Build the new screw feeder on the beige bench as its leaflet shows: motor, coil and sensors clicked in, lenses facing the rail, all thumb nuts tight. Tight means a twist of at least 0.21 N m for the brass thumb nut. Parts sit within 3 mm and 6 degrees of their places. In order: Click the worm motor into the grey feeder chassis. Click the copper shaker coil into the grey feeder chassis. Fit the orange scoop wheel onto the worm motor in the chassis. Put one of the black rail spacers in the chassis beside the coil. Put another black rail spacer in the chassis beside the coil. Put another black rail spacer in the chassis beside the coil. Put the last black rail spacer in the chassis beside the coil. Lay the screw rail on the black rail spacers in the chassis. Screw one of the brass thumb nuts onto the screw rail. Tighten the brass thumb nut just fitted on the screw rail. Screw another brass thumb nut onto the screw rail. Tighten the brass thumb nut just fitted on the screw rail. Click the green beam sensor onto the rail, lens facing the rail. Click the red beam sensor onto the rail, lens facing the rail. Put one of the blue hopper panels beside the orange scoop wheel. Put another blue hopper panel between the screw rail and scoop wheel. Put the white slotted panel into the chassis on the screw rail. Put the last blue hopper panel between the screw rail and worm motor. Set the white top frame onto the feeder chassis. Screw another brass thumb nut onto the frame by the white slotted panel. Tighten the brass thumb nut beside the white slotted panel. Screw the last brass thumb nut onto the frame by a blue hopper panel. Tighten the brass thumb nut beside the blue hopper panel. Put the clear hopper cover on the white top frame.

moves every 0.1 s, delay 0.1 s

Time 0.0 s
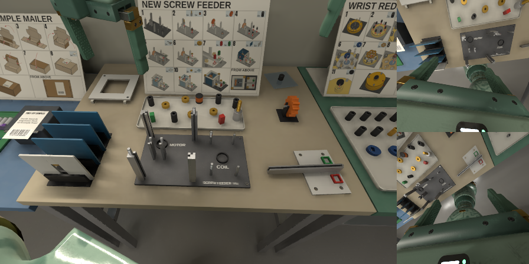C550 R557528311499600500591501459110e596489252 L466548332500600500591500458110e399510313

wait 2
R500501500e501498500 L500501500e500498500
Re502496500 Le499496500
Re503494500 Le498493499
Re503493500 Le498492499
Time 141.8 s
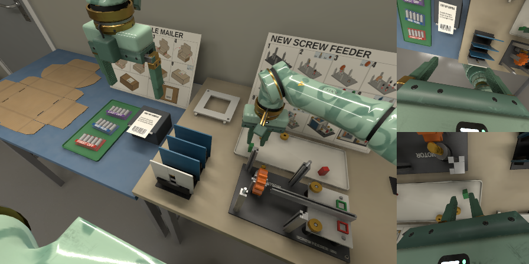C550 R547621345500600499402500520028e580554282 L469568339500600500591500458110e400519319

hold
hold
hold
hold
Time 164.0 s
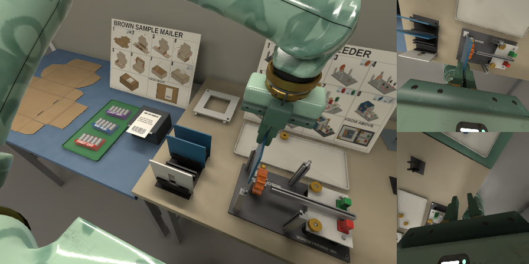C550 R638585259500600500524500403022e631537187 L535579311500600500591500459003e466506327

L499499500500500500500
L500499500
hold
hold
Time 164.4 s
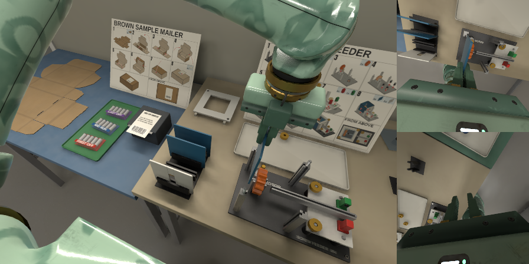C550 R638585259500600500524500403022e631537187 L535579311500600500591500459003e466506327

L498500500499500500500
L497501500499500501500
L497507500
L498513500
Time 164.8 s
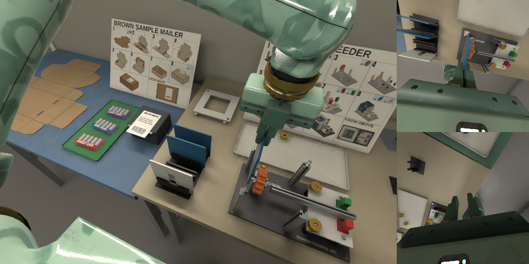C550 R638585259500600500524500403022e631537187 L534579311499600500591501459003e466506327

L499515499
L500513499
L500509500
L499505500
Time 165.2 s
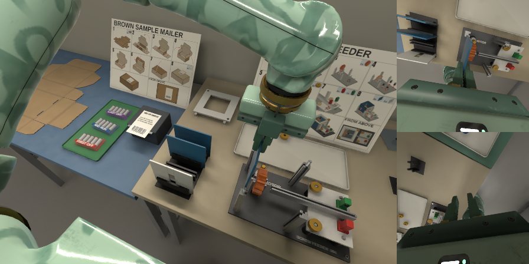C550 R638585259500600500524500403022e631537187 L534585311499600499591501459003e467509328

L499502500
L501501499
L501502499
L500503500
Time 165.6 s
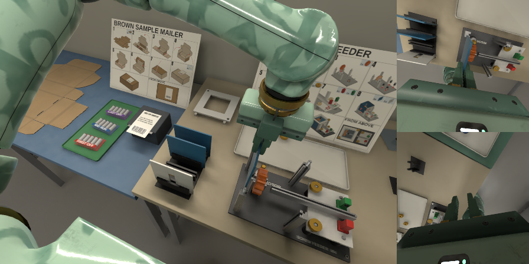C550 R638585259500600500524500403022e631537187 L534587311499600499591501459003e468510328

L499502500
hold
hold
hold
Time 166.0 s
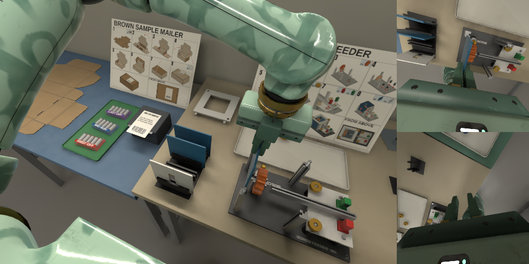C550 R638585259500600500524500403022e631537187 L534588311499600499591501459003e467511329

L500508500
L500518500
L499526501
L500530501500500500500
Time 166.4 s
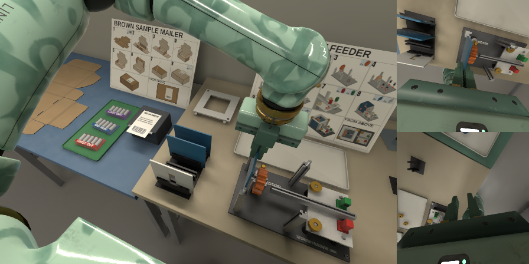C550 R638585259500600500524500403022e631537187 L534594311499600499591501459003e469515330

L500532500
L500532500
L499529500e504522504
L499525501
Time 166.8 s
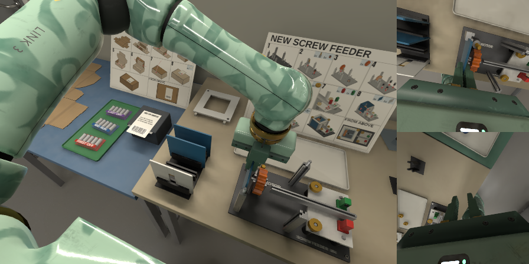C550 R638585259500600500524500403022e631537187 L534607311499600499591501459003e471524332

L499518501
L499512500
L500505500
L500501500
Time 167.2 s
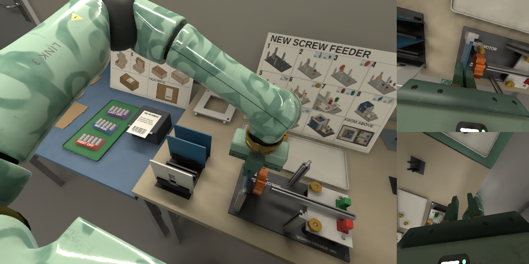C550 R638585259500600500524500403022e631537187 L534613311499600499591500459003e472528332

hold
hold
L500500500500500500511
hold
hold
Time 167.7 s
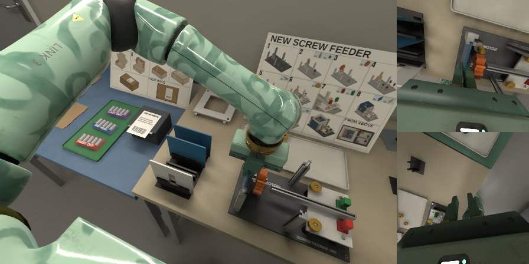C550 R638585259500600500524500403022e631537188 L534613311499600499591500459015e472528332

hold
L499493500
L499481500
L499466500500501500500
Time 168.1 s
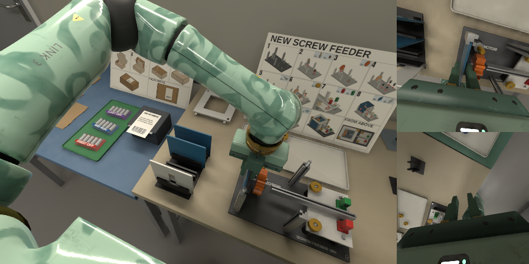C550 R638585259500600500524500403022e631537187 L534613311499600499591500459014e472528332

L497451501500504500500
L486453507500515500503
L470469516500532501500
L459490522500544501500
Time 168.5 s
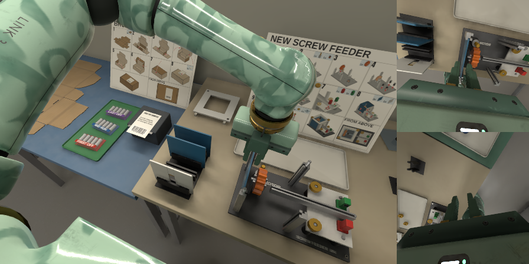C550 R638585259500600500524500403022e631537188 L532596313499600499587500451017e466517332

L457505523500549501500
L459513522500550501504
L461515521500549501500
L460516521500548501500
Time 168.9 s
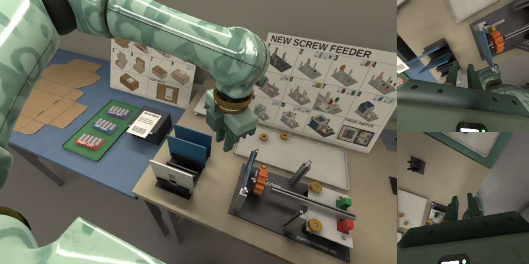C550 R638585259500600500524500403022e631537187 L514596323500600500530500405021e442528336

L457517522500547501500
L460516521500541500500
L467513517500529500500
L478508511500517501500
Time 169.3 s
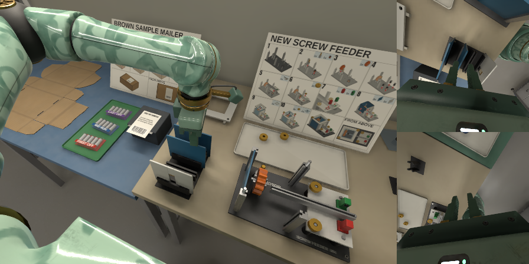C550 R638585259500600500524500403022e631537187 L498602332501600500469500405021e425538334

L490503505
hold
L500499499500500500500
hold
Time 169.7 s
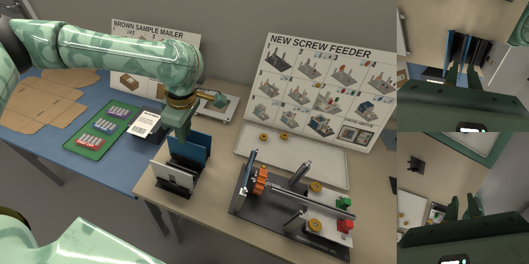C550 R638585259500600500524500403022e631537188 L494604334500600500459500409021e422538334

hold
L502502499
L504506498
L503514498
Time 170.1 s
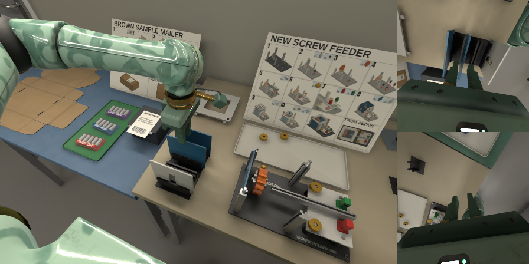C550 R638585259500600500524500403022e631537188 L494604334500600500459500409021e423539334

L501521499
L499522499
L499518500
L499509500
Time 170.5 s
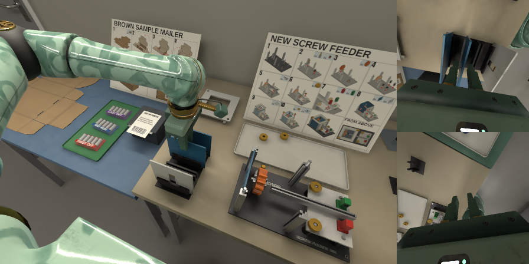C550 R638585259500600500524500403022e631537187 L495612333500600500459500409021e424543334

L500503499
hold
L500500500500500500478
hold
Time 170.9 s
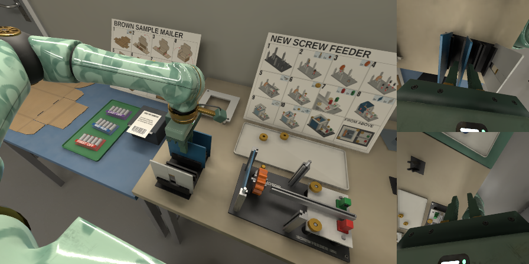C550 R638585259500600500524500403022e631537188 L495614333500600500459500409021e424545334

hold
hold
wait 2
L500488499
L500475499
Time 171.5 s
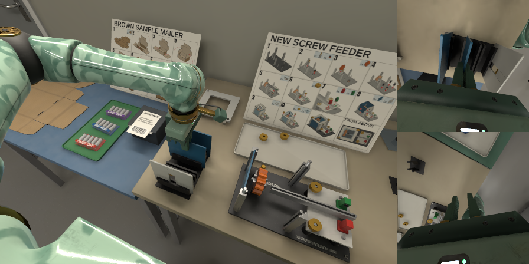C550 R638585259500600500524500403022e631537187 L495614334500600500459500409003e424544334

L501460499
L504450497
L515447488
L527452477
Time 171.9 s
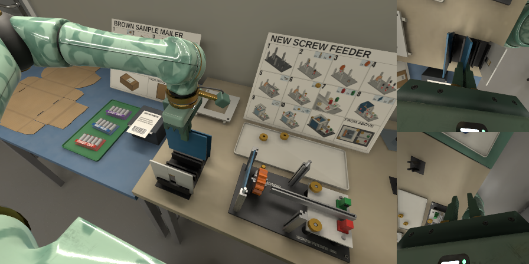C550 R638585259500600500524500403022e631537187 L496597333500600500459500409003e425532334

L538466467
L545477460
L547484458
L548485457
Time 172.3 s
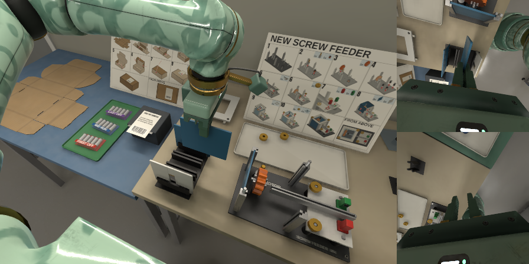C550 R638585259500600500524500403022e631537188 L511584318499600500459500409003e445521335

L548485457
L547486457500500498500e555486488
L545488459e552490485
L542490462
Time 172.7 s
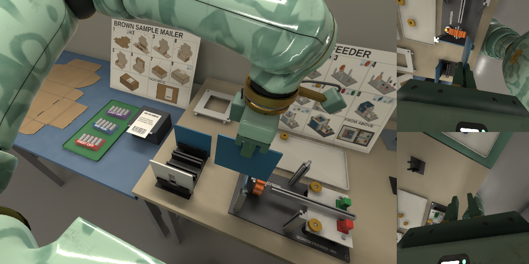C550 R638585259500600500524500403022e631537188 L530579301499600501459500409003e468515330

L532497471
L521504481
L510506491
hold
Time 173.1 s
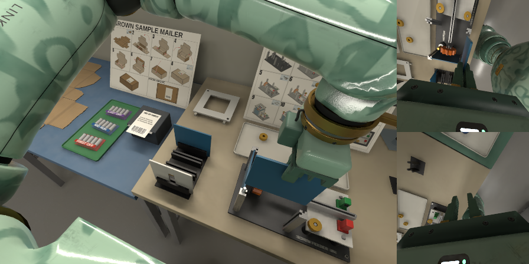C550 R638585259500600500524500403022e631537188 L541578290500600500459500409003e479514325

hold
hold
hold
L499501499
L499503499499500501500
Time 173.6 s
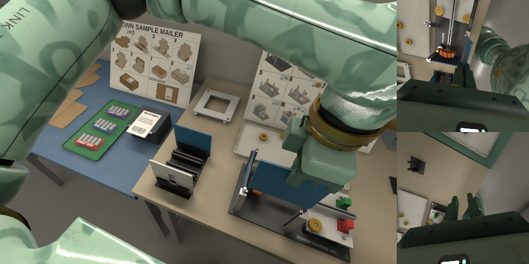C550 R638585259500600500524500403022e631537187 L542579290500600500459500409003e479514325

L499508500
L500512500
L500513499
L499512500
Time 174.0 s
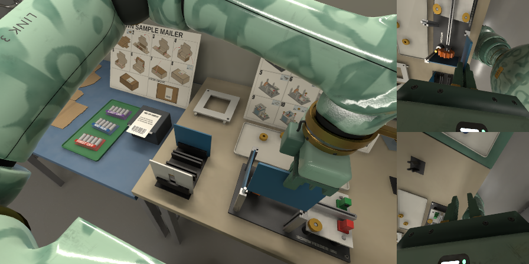C550 R638585259500600500524500403022e631537187 L542583290499600499459499409003e480517326

L499509500
L500506501
L500502500
L499501498501500500500
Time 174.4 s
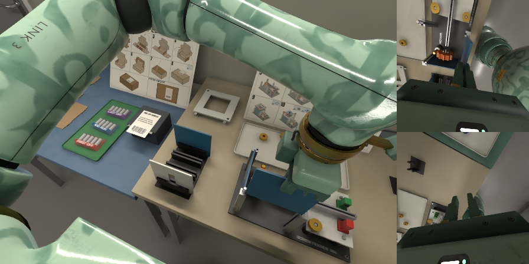C550 R638585259500600500524500403022e631537187 L542586290499600499459499409003e481519326

L499502498
L499503500
hold
hold
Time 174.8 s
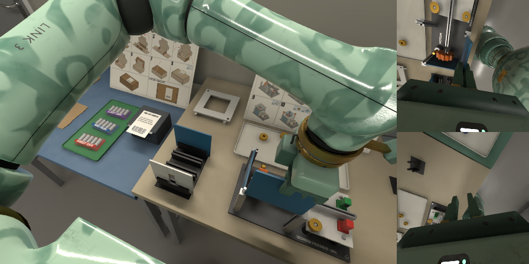C550 R638585259500600500524500403022e631537187 L542587290500600500459500409003e481520326

hold
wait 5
L499508500
L499518500
L499527500
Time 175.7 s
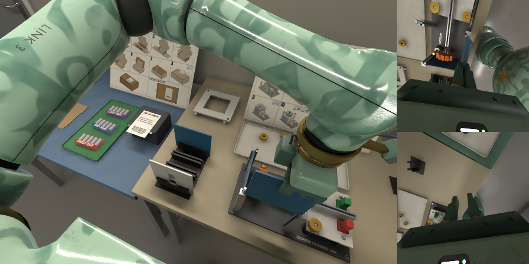C550 R638585259500600500524500403022e631537188 L542589290500600500459500409003e481521327

L499531500
L498532500
L498532500
L498530500
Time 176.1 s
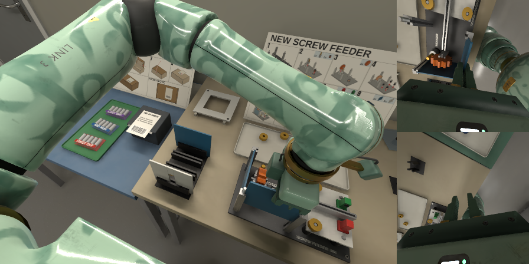C550 R638585259500600500524500403022e631537187 L542602290500600500459499409003e483531328

L498526501e503522500
L498519501
L498512500
L498506500
